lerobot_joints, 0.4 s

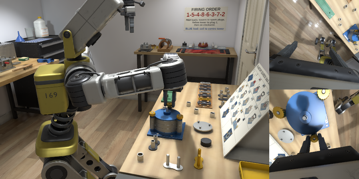R joints 102 21 -98 95 -79 85 -160, 432 -44 923, 0 0 -100, -79 61 0, 26. L joints -10 133 42 84 134 -115 24, 338 340 1229, 0 0 -100, 0 -100 0, 110. Torso joints 344. Base. Camera 54 -972 1366, 21 91 -35, 97 -24 -3
{"right_j1.pos": 101.7, "right_j2.pos": 21.4, "right_j3.pos": -98.2, "right_j4.pos": 95.4, "right_j5.pos": -79.4, "right_j6.pos": 85.4, "right_j7.pos": -159.6, "right_grip.pos": 24, "left_j1.pos": -9.7, "left_j2.pos": 132.6, "left_j3.pos": 41.9, "left_j4.pos": 84.1, "left_j5.pos": 133.8, "left_j6.pos": -115.1, "left_j7.pos": 24.5, "left_grip.pos": 100, "t1.pos": 343.7, "forward.pos": 0.0, "left.pos": 0.0, "turn_left.pos": 0.0}

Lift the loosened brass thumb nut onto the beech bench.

{"right_j1.pos": 101.8, "right_j2.pos": 21.3, "right_j3.pos": -98.3, "right_j4.pos": 95.2, "right_j5.pos": -79.4, "right_j6.pos": 85.3, "right_j7.pos": -159.3, "right_grip.pos": 33, "left_j1.pos": -9.7, "left_j2.pos": 132.6, "left_j3.pos": 41.9, "left_j4.pos": 84.1, "left_j5.pos": 133.8, "left_j6.pos": -115.1, "left_j7.pos": 24.5, "left_grip.pos": 100, "t1.pos": 343.7, "forward.pos": -0.2, "left.pos": 0.0, "turn_left.pos": 0.0}
